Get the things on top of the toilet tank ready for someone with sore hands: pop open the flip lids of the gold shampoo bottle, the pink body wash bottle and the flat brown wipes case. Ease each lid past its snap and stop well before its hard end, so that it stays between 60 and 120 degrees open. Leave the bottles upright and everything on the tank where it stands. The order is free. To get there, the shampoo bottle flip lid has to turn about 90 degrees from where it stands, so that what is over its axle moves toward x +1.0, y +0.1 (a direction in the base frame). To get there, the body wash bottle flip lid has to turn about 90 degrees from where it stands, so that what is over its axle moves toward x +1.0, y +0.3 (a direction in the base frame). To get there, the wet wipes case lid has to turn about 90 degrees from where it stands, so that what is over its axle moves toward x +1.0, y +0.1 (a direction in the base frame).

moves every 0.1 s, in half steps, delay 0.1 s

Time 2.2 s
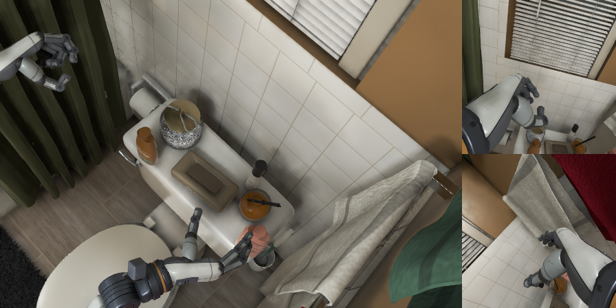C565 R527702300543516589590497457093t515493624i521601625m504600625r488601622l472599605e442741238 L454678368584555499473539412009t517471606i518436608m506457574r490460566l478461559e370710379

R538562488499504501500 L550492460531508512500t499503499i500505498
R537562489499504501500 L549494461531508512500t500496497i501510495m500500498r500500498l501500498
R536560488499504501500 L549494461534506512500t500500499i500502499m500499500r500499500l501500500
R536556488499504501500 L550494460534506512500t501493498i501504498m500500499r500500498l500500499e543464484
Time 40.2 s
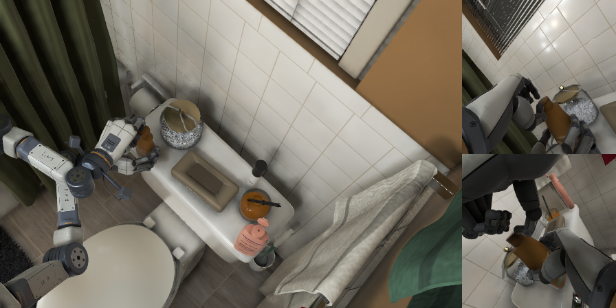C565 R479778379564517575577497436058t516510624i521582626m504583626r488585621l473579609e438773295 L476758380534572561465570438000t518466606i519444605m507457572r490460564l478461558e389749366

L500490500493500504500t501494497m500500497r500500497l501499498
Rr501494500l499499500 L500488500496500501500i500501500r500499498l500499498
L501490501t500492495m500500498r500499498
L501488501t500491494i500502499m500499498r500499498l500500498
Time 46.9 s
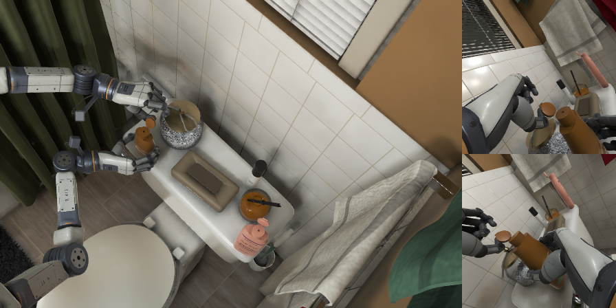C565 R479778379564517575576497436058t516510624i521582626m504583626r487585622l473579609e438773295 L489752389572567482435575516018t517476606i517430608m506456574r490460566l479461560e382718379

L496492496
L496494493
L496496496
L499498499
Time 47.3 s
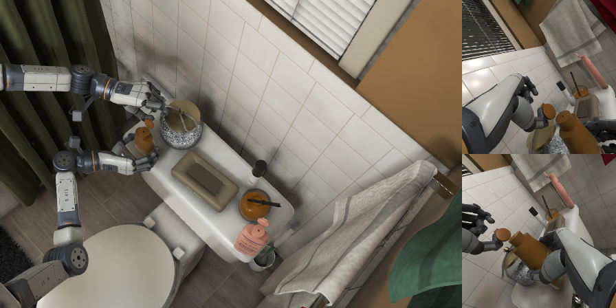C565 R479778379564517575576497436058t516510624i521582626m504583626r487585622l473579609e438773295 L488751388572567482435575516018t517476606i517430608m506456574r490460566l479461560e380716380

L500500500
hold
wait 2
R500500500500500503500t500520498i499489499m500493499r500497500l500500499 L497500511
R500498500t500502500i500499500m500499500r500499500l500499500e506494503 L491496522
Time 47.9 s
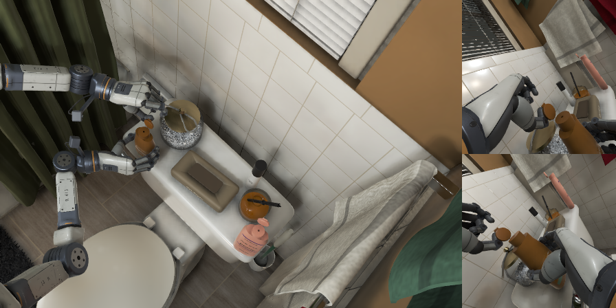C565 R479778379564517575577497436058t516510624i521582626m504583626r487585622l473579609e438773295 L488750388572567482435575516018t517476606i517430608m506456574r490460566l479461560e380716380

Rt500498500i500502500m500502500r500502500l500501500e507494502 L481490529e484502510
Rt500497500i500504500m500504500r500504500l501502501 L475480532500498500500e473500515
Rt500492500i500509500m500509500r500509500l499512499 L490460524500490500500
Rt500480498i500520499m500520499r500516500l500519496 L511436511500480497500t499505500i499494499
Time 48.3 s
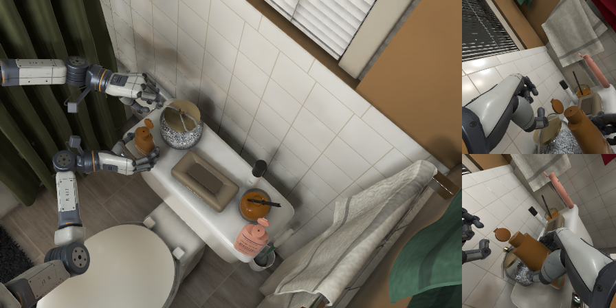C565 R479778379564517575576497436065t515506624i521586626m504587626r487589622l473581610e439772295 L484747394573567484435574515018t517476606i517430608m506456574r490460566l479461560e376715382

Rt500484499i500514500m500515499r500512500l500516495 L514426495499476496500t498513508i498484511
Rt500492499r500508499l500509496 L507430482499474496500t499518516i498475518
Ri500501500l500505497 L502452479501478496500t499526515i500473512
L499476479501482499500t500524508
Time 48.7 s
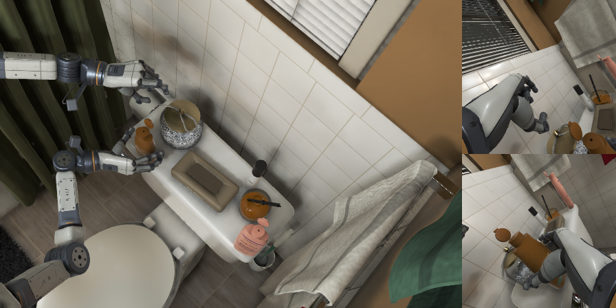C565 R479778379564517575577497436096t515489623i521602626m504603625r487603622l473598606e439772295 L486732393577564497436577502046t516492619i514406624m506456574r490460566l479461560e369712384

L497488483501484499500t500514502i501493499
Rl499504498 L493486482503484500500t500505500
L490480484503478497500t500502500e501596496
L492474483501472496500e512594486
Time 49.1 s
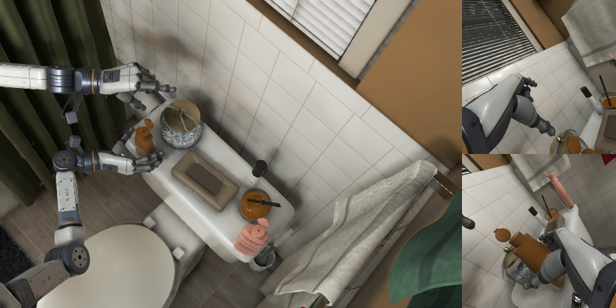C565 R479778379564517575577497436096t516490623i522603625m504604625r487604621l473601604e439772295 L485729389576564508436577495071t516511623i515395624m506456574r490460566l479461560e367729386

L489474483501468496500t500501500
R496500496 L488470473501468496500
R479494473 L486472466501468496500
R465488447 L486474463501468496500
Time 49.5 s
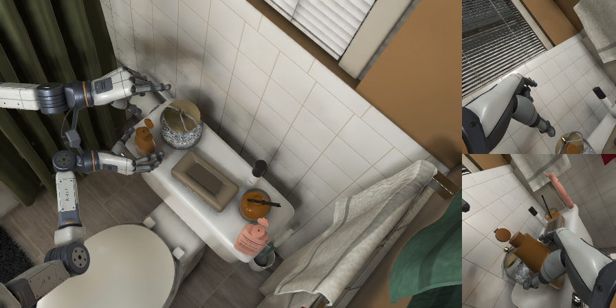C565 R478778378564517575577498436096t516490623i522603625m504604625r487604621l472602603e439774293 L483724384574562526441579481072t516512623i515395624m506456574r490460566l479461560e372739382

R469484427497502500500 L486476463501468496500
R481482423494500500500 L486476463500468497500
R502484439483496500500e515518446 L488478464500468497500e547486477
R519486462470494498500 L488478464501468499500e548476475
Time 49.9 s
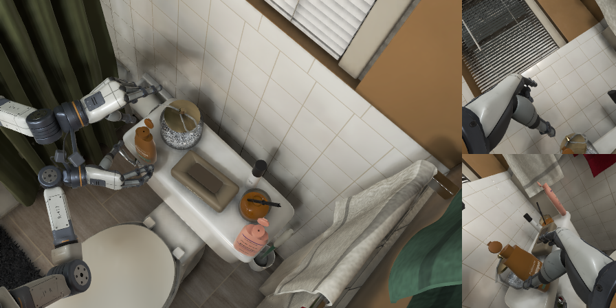C565 R472775363563521575577495436096t516490623i522603625m504604625r487604621l472602603e441779281 L480718376568559543450581468072t516512623i515395624m506456574r490460566l479461560e381740376

R529488472463494499500e523498472 L488478467501472499500
R536490474463494499500e516500473 L491484473501478499500
R541490474463492499500e520496472 L495492486500488500500
R547490474463492499500e533486476 L500498497500496500500
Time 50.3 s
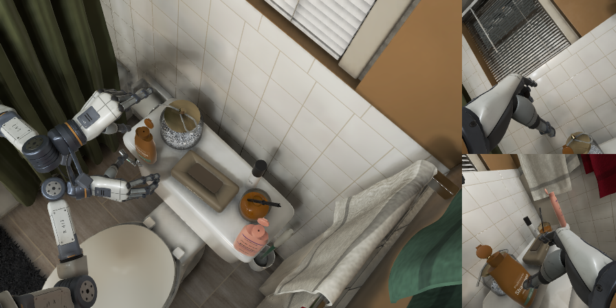C565 R479773356559540570580479444096t516490623i522603625m504604625r487604621l472602603e446779274 L477714370560558556458582461072t516512623i515395624m506456574r490460566l479461560e389737371

R550488477465494498500e539480479 L500500503
R550490480463494499500e538476482
R550492482463492499500e538474485 L500500500
R553494485463492499500
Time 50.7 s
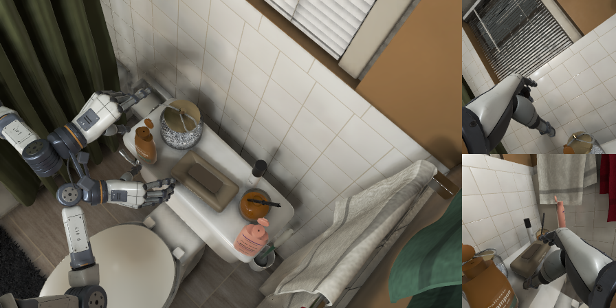C565 R489771351556558559583464457096t516490623i522603625m504604625r487604621l472602603e455774270 L477714370559558556459582460072t516512623i515395624m506456574r490460566l479461560e389736371

R554496487463494499500
R554496490463494499500
R552496494463492499500
R552498497463492499500
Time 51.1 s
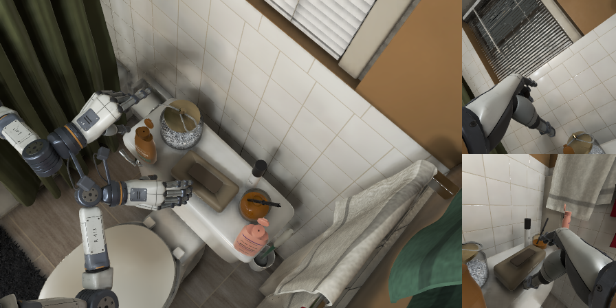C565 R501771348553573544585454474096t516490623i522603625m504604625r487604621l472602603e461768269 L477714370559558556458582460072t516512623i515395624m506456574r490460566l479461560e389736371

R551500498465492501500
R552502502465492501500
R554502504463494499500
R552504505465494498500
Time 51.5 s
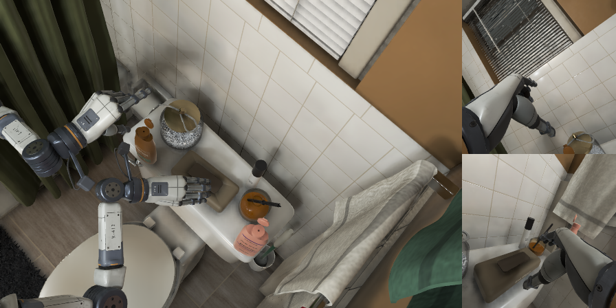C565 R513771347551583525586450492096t516490623i522603625m504604625r487604621l472602603e466761272 L477714370559558556458582460072t516512623i515395624m506456574r490460566l479461560e389736371

R552504505465492498500e518466519
R552504505465492498500
R547502505469492500500
R537502506475494500500
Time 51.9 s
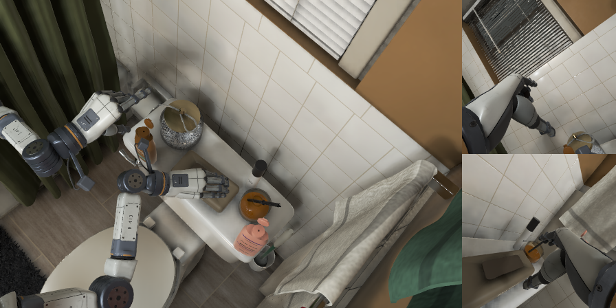C565 R524772348551586505585449511096t516490623i522603625m504604625r487604621l472602603e469755276 L477714370559558556458582460072t516512623i515395624m506456574r490460566l479461560e389736371

R523500503486498500500
hold
hold
hold
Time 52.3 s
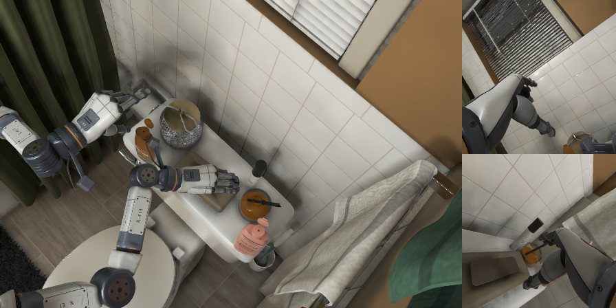C565 R528772348550586498585451517096t516490623i522603625m504604625r487604621l472602603e469753278 L477714370559558556458582460072t516512623i515395624m506456574r490460566l479461560e389736371

hold
Ri499501500m500495500r500499500
Ri497502499m500473496r500483501l500494503
Rt499499500i495502499m501449476r501451487l502470505
Rt499498500i495502499m502452458r502443462l506443487
Rt500499500i498501500m500473458r503461449l507447458
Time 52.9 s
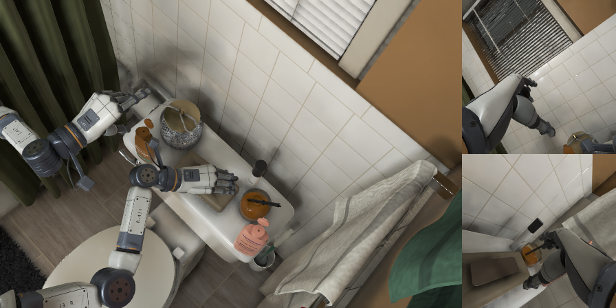C565 R528772348550586498585451517079t515489623i518605624m505560609r488565615l473579610e469753278 L477714370559558556458582460072t516512623i515395624m506456574r490460566l479461560e389736371

Ri498501500m501491476r502486464l505474456
Rm501498491r501498486l501496472
Rm501499497l500500492
Rm500500498r500500498l500500498
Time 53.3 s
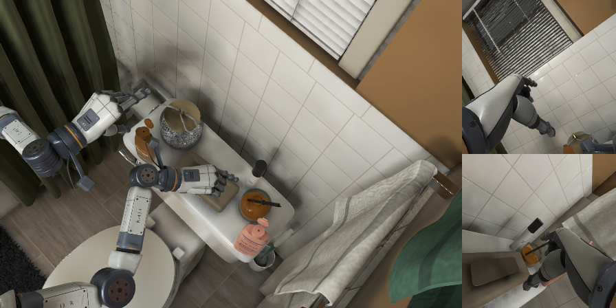C565 R528772348550586498585451517071t515488623i515605624m506544576r490540570l479538562e469753278 L477714370559558556458582460072t516512623i515395624m506456574r490460566l479461560e389736371

Rl500500498
Rr500500498
Rr500500498
Rr500500498l500501499
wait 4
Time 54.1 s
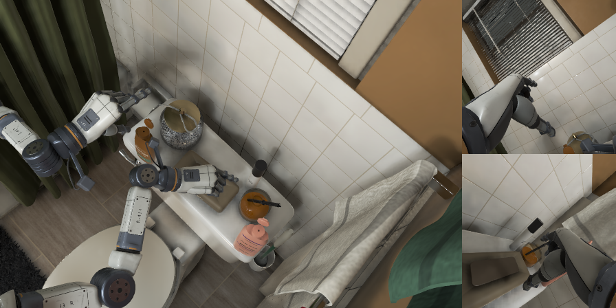C565 R528772348550586498585451517071t515488623i515604624m506544574r490540566l479539559e469753278 L477714370559558556458582460072t516512623i515395624m506456574r490460566l479461560e389736371

hold
hold
hold
hold
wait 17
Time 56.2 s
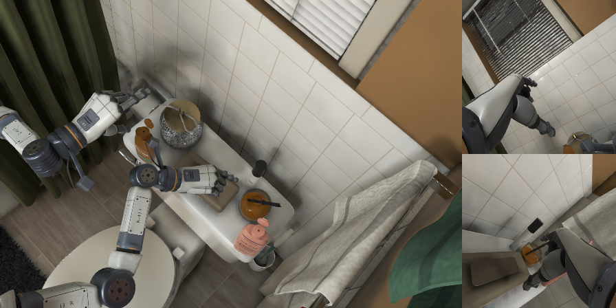C565 R528772348550586498585451517071t515488623i515604624m506544574r490540566l479539559e469753278 L477714370559558556458582460072t516512623i515395624m506456574r490460566l479461560e389736371

hold
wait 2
R501508501499498499500t500509501i500491501
R504514504t500511501i500488501
R506518506t500512500i500489500
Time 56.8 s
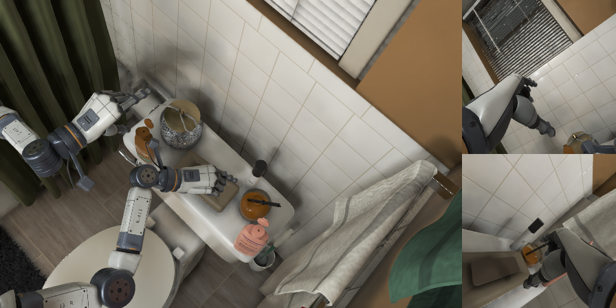C565 R529774348551586498585450518058t515496624i515595627m506544574r490540566l479539559e469753278 L477714370559558556458582460072t516512623i515395624m506456574r490460566l479461560e389736371

R504520507t500510496i500494497
R504520507t500508494i500493491
R503518506t500505493i500496492
R503518503t500503495i500498494
